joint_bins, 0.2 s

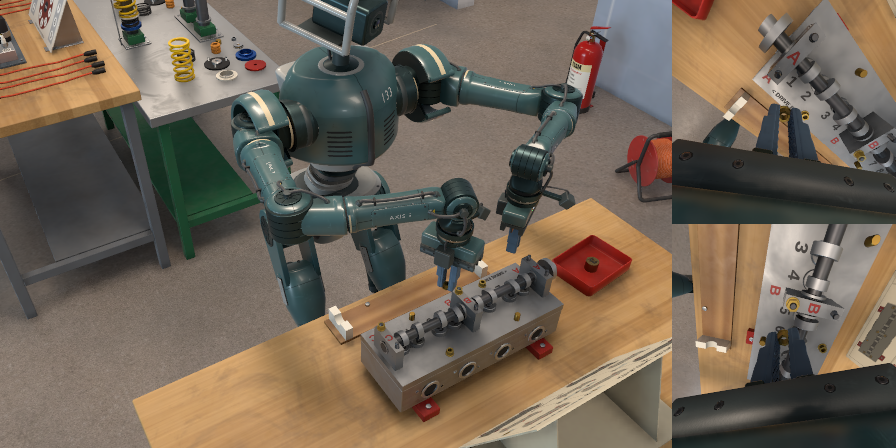R joints 93 16 -87 82 93 -95 -51, 490 -30 204, -1 0 -100, 89 46 -1, 12. L joints 91 38 -84 98 91 -97 92, 471 158 204, 0 0 -100, 53 -85 -1, 12. Torso joints 417. Base. Camera 1218 -687 1162, -67 37 -64, 50 87 -2

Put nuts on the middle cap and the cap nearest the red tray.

130 120 125 112 129 130 40 0 129 130 128 124 128 128 186 0 128 128 128 128
